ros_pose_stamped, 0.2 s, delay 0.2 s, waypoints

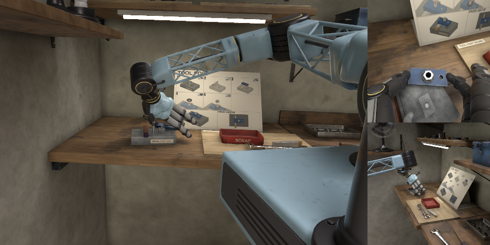R 851 199 57, 58 -40 -71, -57 -82 0, 83, tips 0 -56 176, 30 105 172, 0 51 178, -30 99 175. Base. Camera -182 380 326, 94 -23 -24, -23 -97 4
pose: {position: {x: 0.8511, y: 0.1989, z: 0.0568}, orientation: {x: 0.883, y: -0.275, z: 0.363, w: 0.114}}
gripper: {position: 0.0831}
thumb: {thumb_x: 0.0000, thumb_y: -0.0555, thumb_z: 0.1757}
index: {index_x: 0.0303, index_y: 0.1047, index_z: 0.1723}
middle: {middle_x: 0.0000, middle_y: 0.0509, middle_z: 0.1780}
ring: {ring_x: -0.0303, ring_y: 0.0994, ring_z: 0.1749}
base: {forward: 0.0000, left: 0.0000, turn_left: 0.000}

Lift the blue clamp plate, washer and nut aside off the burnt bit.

pose: {position: {x: 0.8521, y: 0.1988, z: 0.0543}, orientation: {x: 0.883, y: -0.275, z: 0.363, w: 0.114}}
gripper: {position: 0.0871}
thumb: {thumb_x: 0.0000, thumb_y: -0.0581, thumb_z: 0.1758}
index: {index_x: 0.0303, index_y: 0.1046, index_z: 0.1724}
middle: {middle_x: 0.0000, middle_y: 0.0527, middle_z: 0.1778}
ring: {ring_x: -0.0303, ring_y: 0.0992, ring_z: 0.1751}
base: {forward: -0.0001, left: 0.0000, turn_left: -0.001}
